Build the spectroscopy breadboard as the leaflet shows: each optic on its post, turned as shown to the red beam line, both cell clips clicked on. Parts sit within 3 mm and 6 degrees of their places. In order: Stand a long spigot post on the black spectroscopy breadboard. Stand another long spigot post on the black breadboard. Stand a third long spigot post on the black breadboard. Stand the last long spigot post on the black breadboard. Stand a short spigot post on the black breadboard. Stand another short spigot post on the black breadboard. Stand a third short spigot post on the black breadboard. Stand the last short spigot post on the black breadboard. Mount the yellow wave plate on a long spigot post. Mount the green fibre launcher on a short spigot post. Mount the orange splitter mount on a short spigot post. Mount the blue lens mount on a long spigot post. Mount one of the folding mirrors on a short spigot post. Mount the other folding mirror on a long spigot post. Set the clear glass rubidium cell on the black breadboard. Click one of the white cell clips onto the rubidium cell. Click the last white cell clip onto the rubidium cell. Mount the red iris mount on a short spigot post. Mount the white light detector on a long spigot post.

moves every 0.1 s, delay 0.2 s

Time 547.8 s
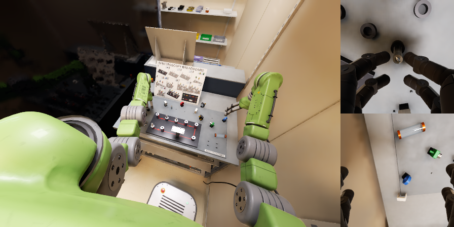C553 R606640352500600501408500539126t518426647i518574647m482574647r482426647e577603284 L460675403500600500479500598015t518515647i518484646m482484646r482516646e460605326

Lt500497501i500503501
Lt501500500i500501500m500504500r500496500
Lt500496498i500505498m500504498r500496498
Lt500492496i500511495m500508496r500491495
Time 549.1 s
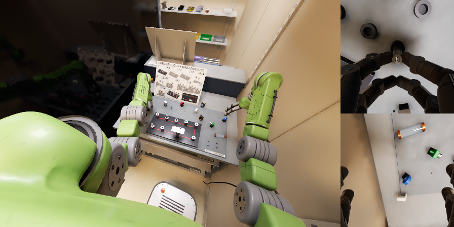C553 R606640352500600501408500539126t518426647i518574647m482574647r482426647e577603284 L460674403500600500479500598008t518511646i518488646m482493644r482505644e460605326

L518450483
L532446473
L544453463
L552469457
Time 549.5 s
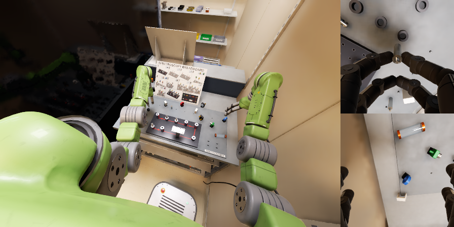C553 R606640352500600500408500539126t518426647i518574647m482574647r482426647e578603284 L467656398500600501479499598007t518511646i518488646m482493644r482505644e463602320

L555484454
L556495454
L555499454e518503473
L555501454e517503475
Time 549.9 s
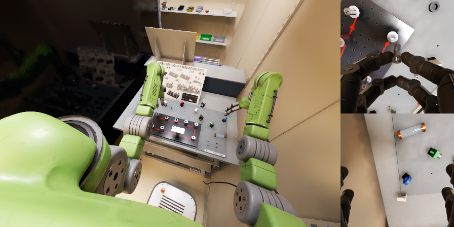C553 R606640352500600500408500539126t518426647i518574647m482574647r482426647e577603285 L488647380500600502479498598007t518511646i518488646m482493644r482505644e471603306

L555500454498500499500e516504477
L555500453e516505480
L555500454e516504482
L555500454
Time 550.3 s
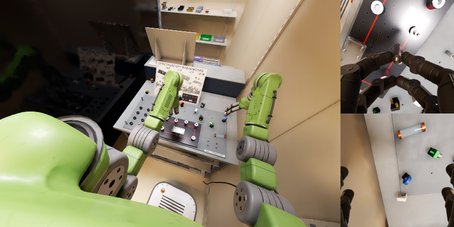C553 R606641352500600501408500539126t518426647i518574647m482574647r482426647e577604285 L511648362500600500479500598007t518511646i518488646m482493644r482505644e477605295

L554501454
L551504457
L547510460
L534523471
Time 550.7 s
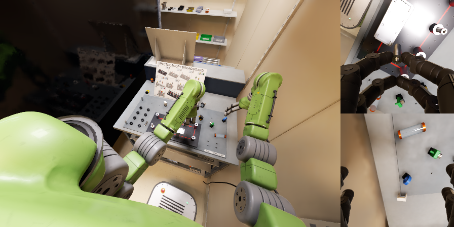C553 R606641352500600501408500539126t518426647i518574647m482574647r482426647e577604285 L533648344500600500479500598007t518511646i518488646m482493644r482505644e484607288

L521535481498501499500
L509534490
L503524496500500499500
L499513499i501517492
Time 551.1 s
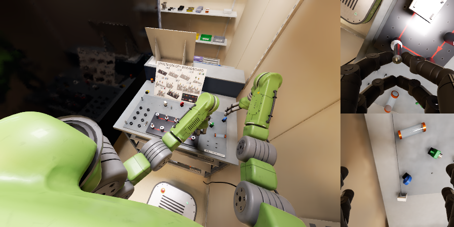C553 R606641352500600501408500539126t518426647i518574647m482574647r482426647e577604285 L544660335500600498480502598007t518511646i518488646m482493644r482505644e487615286

hold
hold
hold
hold
